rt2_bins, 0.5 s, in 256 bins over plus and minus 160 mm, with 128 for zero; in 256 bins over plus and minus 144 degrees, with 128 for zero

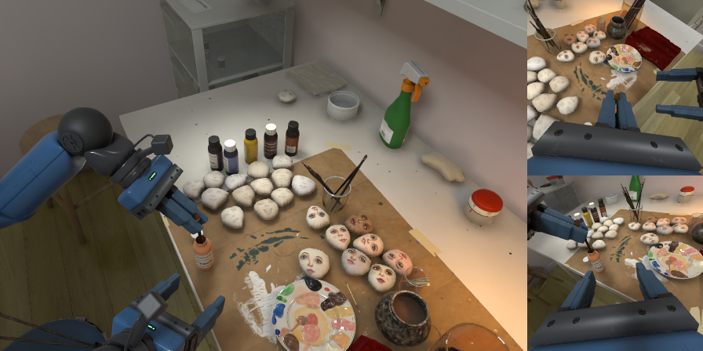R 485 -170 863, 74 48 -47, 54 -84 0, 72. L 536 -65 893, 47 -59 -66, -78 -62 0, 9. Camera 449 -434 1397, 35 59 -73, 86 -51 1

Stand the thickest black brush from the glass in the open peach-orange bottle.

0 128 128 128 128 128 128 60 128 128 128 128 128 128 173
